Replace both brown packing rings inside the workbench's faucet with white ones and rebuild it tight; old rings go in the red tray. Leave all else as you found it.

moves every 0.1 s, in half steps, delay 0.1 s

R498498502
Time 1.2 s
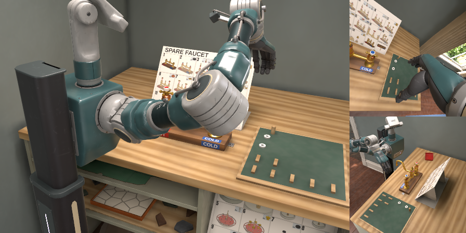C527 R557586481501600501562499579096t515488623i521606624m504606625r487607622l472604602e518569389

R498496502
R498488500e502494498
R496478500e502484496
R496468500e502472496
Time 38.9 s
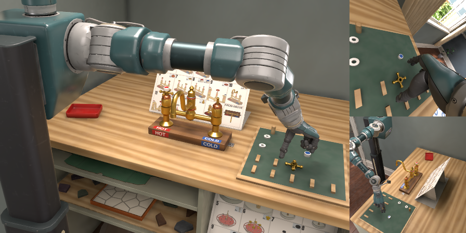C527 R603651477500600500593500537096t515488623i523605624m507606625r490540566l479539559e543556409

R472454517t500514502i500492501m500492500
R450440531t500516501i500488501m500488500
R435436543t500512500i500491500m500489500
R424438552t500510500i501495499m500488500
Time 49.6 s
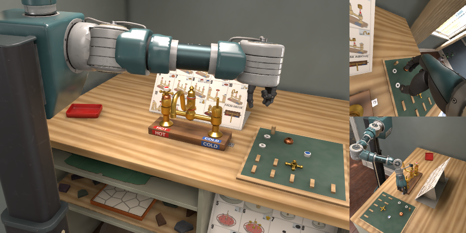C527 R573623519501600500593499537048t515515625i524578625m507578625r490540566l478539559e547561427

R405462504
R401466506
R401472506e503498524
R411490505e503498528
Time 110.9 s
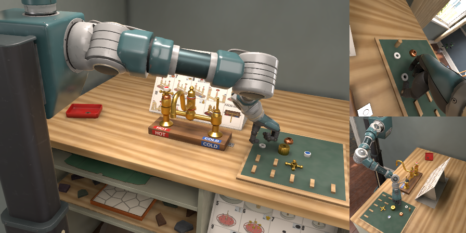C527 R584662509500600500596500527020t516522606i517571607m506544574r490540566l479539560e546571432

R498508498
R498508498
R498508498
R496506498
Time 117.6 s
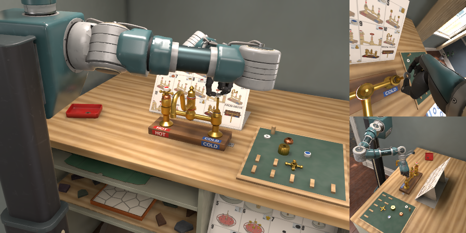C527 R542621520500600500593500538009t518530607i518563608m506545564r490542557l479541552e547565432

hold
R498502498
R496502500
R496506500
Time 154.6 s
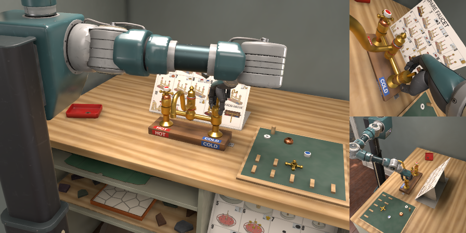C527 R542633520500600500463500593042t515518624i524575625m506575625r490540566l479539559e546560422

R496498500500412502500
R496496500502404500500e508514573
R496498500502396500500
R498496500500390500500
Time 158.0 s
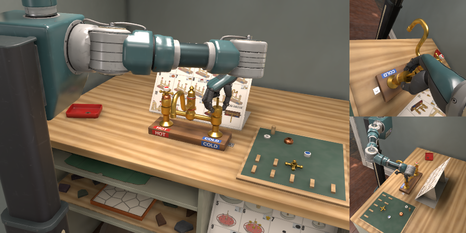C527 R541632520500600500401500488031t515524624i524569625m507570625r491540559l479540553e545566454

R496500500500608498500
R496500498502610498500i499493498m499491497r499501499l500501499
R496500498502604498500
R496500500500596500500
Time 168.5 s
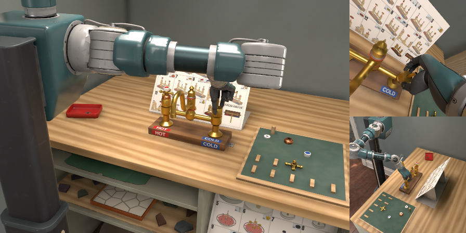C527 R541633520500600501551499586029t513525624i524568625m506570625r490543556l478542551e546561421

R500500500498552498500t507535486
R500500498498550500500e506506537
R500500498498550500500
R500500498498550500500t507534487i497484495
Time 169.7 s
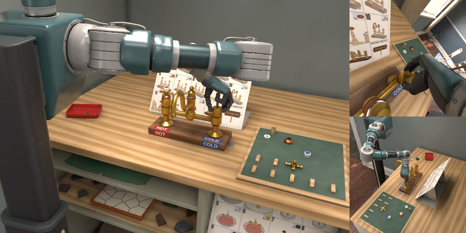C527 R541633521500600501600500495029t511525624i524567625m507570625r490543556l478542551e546566447

R499500494498546500500t511535486m498481493
R499498492498534500500
R497498492498522500500t514535486m498480492
R496498496500500500500
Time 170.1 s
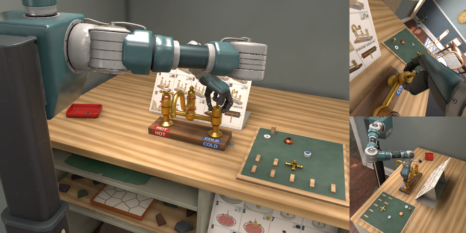C527 R541633521500600500596500471028t510525624i524566625m507571625r490543556l478542551e545568453

hold
Rt515535486
hold
hold
R498498498500500500500
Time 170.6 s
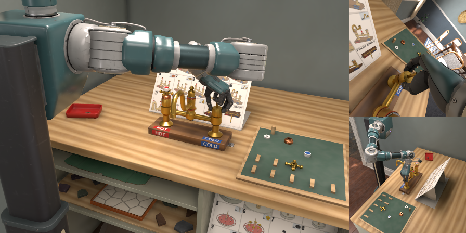C527 R541633521500600500597500474028t512525624i524566625m508571625r490543556l478542551e545568452

hold
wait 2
Rt513536485
R498498498500500500500
hold
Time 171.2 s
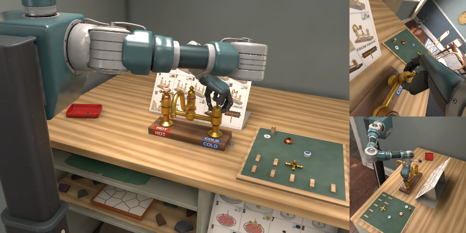C527 R541633521501600500597500475028t514525624i524566625m507571625r490543556l478542551e545568452

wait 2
Rt509524492i498490497m498487495
Rt502506499i499498499m500497499
Rt500499500i500501500m500501500
Rt500499500i500502500m501501500
Rt500499500i500502500m500502500
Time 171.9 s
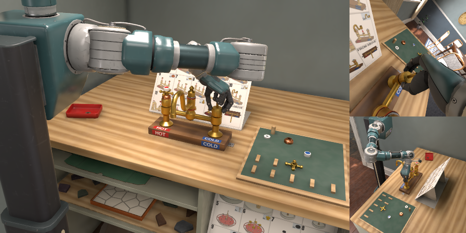C527 R541633521501600500597500475032t514523624i524568625m507572625r490543556l478542551e545568452

Rt500499500i500502500m500502500
Rt501493500i500506500m500506500r500499502l500499501
Rt501492500i500507501m499506500r500498506l501497503
Rt501494500m499503500r500499504l501498506
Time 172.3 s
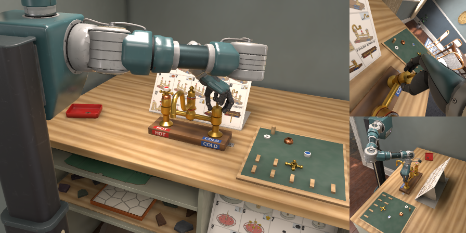C527 R541633521501600500597500475038t514520624i524571625m507575625r490542556l478542551e545568452

Rt501499500i499503500m499500500r500499503l501498505
Rr500499505l500500502
R494498495500502500500l500500502
R495498491500492500500t500501500r500500504l500500502
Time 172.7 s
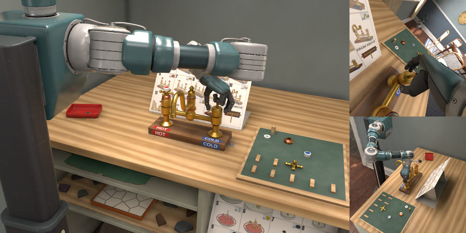C527 R541633521500600500597500475047t515515624i524577625m506578626r490540562l479539556e545568452

R497498494500456500500
R498496496500434500500l500500502
R496484496500454500500
R496470498
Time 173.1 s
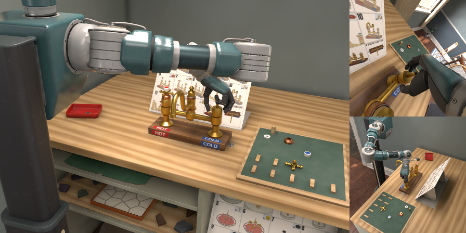C527 R541632520500600500600500505046t515516624i523577625m506578626r490540566l478539559e547566444

R498454502
R498442502
R498436498
R506440497500498500500
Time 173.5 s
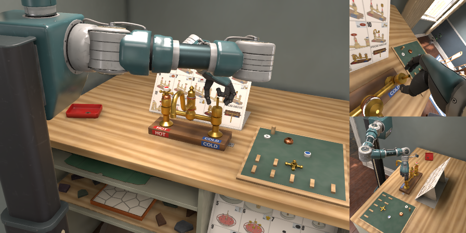C527 R541622521500600500600500508046t515516624i523577625m506578626r490540566l478539560e547563442

R535458496500494500500
R563480495500492500500
R583504495500492500500
R591522493500490500500
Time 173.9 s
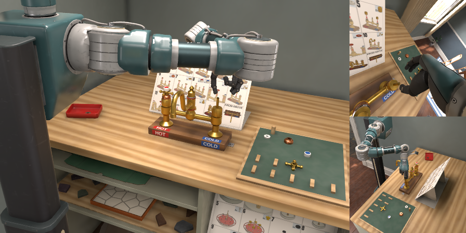C527 R551615520500600500599500512046t515516624i523577625m506578626r490540566l478539560e547562436

R591532493502490500500
R589536493502490498500
R589540493500490498500
R587542493500488498500
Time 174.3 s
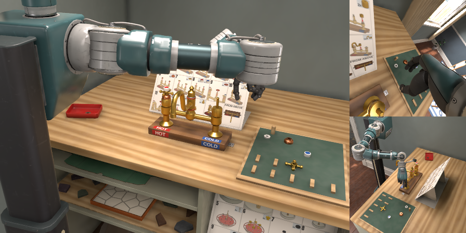C527 R571622519500600500598500519046t515516624i523577625m506578626r490540566l478539560e547562431

R587544493502490500500
R585546491502490500500e501502506
R585550493502490498500e501502514
R583550495502490498500
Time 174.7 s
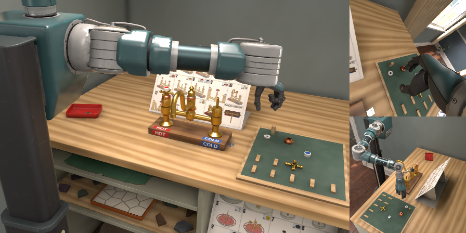C527 R590632518499600500596501527046t515516624i523577625m506578626r490540566l478539560e547563432

R579556494500490498500
R573560494500490498500
R559562496502490498500
R541558496502492498500
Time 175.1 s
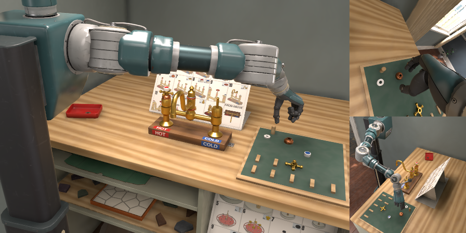C527 R607644517499600500594501534046t515516624i523577625m506578626r490540566l478539560e547567440

R519552496
R502542498
R494530499
R494518497
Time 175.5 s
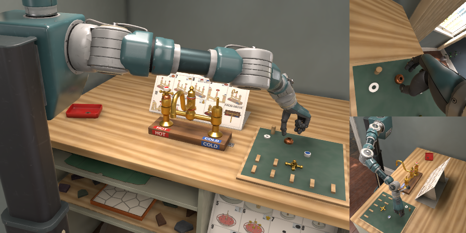C527 R612654517500600501593500537046t515516624i523577625m506578626r490540566l478539560e546571444

R496508498
hold
hold
hold
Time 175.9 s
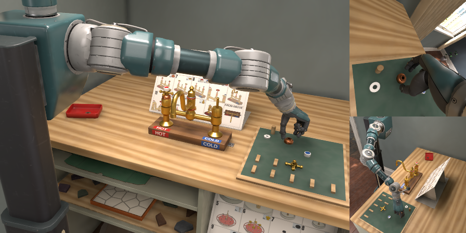C527 R611656516500600501593500537046t515516624i523577625m506578626r490540566l478539560e546572444

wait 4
R494498497
R492500499
R492504501
R494508501
R496508500
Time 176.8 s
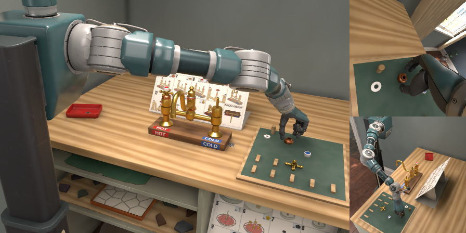C527 R611658517500600501593500536046t515516624i523577625m506578626r490540566l478539560e546572445

R496508498
R496510498
R496510500
R496508500
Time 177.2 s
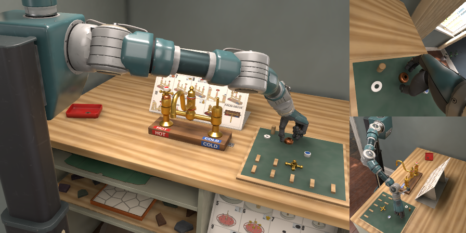C527 R611660517500600501593500536046t515516624i523577625m506578626r490540566l478539560e545574446

R496506498
R496504498
R496502498
R494502497
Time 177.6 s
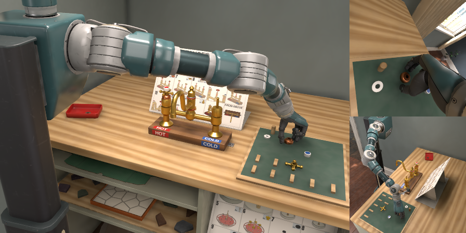C527 R611662517500600501593500536046t515516624i523577625m506578625r490540566l478539560e545574447

R494504497
R496498498
Rm500499500
hold
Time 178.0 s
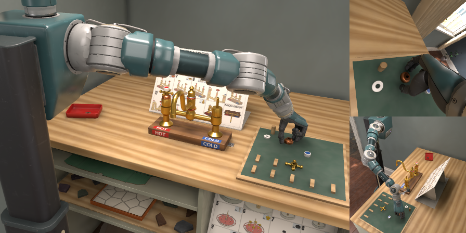C527 R611662517500600501593500537046t515516624i523577625m506577625r490540566l478539560e545575447

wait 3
Rt500502500i500499500m500498500
Rt500505500i500495500m500495500
hold
Rt500504500i500496500m500495500
Rt500504500i500496500m500495500
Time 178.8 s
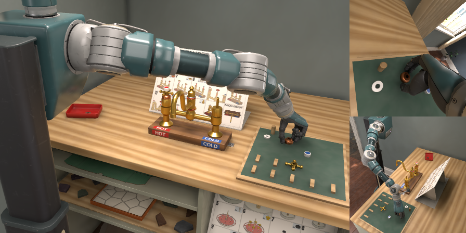C527 R611662517500600501593500536037t515520624i523572625m506572625r490540566l478539560e545575447

Rt500504500i500496500m500495500
Rt500504500i500496500m500495500
Rt500505500i500496500m500495500
Rt500502500i500496500m500501500
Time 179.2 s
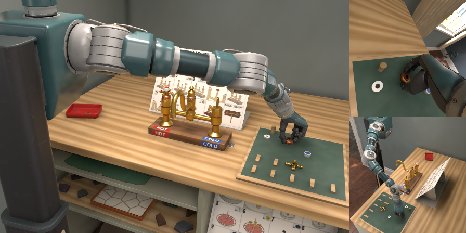C527 R611662517500600501593500536029t515523625i524567625m506567626r490540566l478539560e545574447

Rt499500500i500498500m500501500
Rt500505499m500497499
Rt500509498i500497499m500495499r500500497l501500498
Rt501508498i500498499m500496499
Ri500497499m500496499r500500497l501500497
Rr500500497
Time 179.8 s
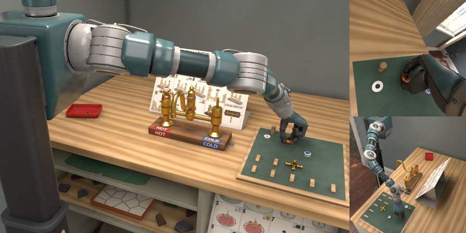C527 R611662517500600501593500536028t516524624i524567625m506567625r490540563l479539557e545575447

Rt500507499l500500498
Rr500500497l500500498
R494492497t500508499l500500498
R494484497r500501498l500501498
R496472498i499497499
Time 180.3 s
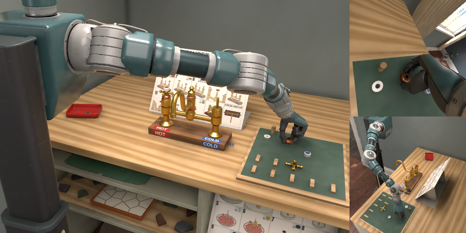C527 R611661517500600501593500537028t515524624i524567625m506567626r491540559l479540554e545574446

R498462498m500495498r499501499l500501499
R496456500t500509498i499496499r499501499l500501499
R494450499r499501498l500501498
R478444500r500501498
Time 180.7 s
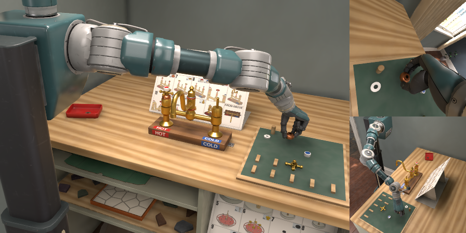C527 R611653517500600501593500536027t515525625i524567625m506567625r490542558l478541553e546570442

R458434500
R436434501t501509498r500501499
R421438502
R413444503
